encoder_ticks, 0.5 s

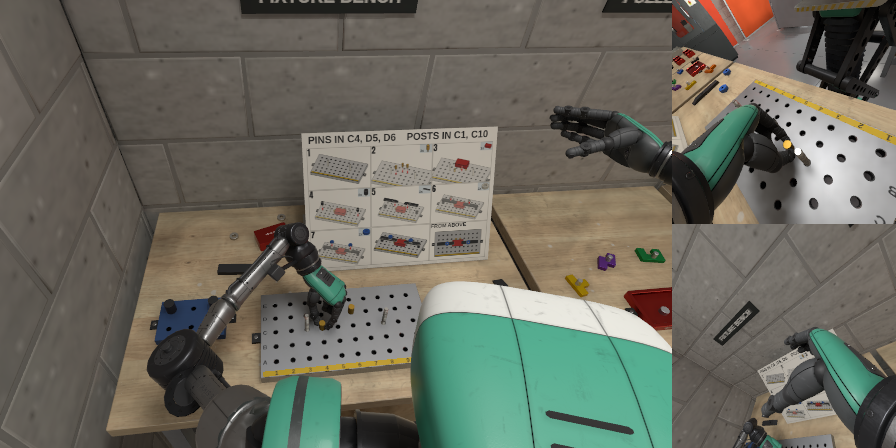R joints 64 59 -19 103 -79 54 -111, 522 -196 505, 12 98 -17, 99 -12 4, 96, tips 15 -12 123, 21 106 124, 4 106 125, -13 107 122, -28 104 102. L joints 50 47 -48 89 102 -100 -69, 400 201 45, -25 7 -96, 33 94 -2, 3, tips 16 -33 124, 16 -58 126, 6 -45 63, -10 -43 56, -22 -41 51. Torso joints 302. Base. Camera -111 177 888, 70 1 -71, 5 -100 4
2772,2725,1832,3215,1151,2661,783,96,15,-12,123,21,106,124,4,106,125,-13,107,122,-28,104,102,2621,2582,1502,3057,3211,910,1261,3,16,-33,124,16,-58,126,6,-45,63,-10,-43,56,-22,-41,51,302,0,0,2048

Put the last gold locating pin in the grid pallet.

2772,2725,1832,3216,1151,2661,784,96,15,-12,123,21,106,124,4,106,125,-13,107,122,-28,104,102,2621,2583,1502,3058,3211,910,1261,7,15,-30,125,16,-61,126,6,-45,63,-10,-43,56,-22,-41,50,302,0,0,2048
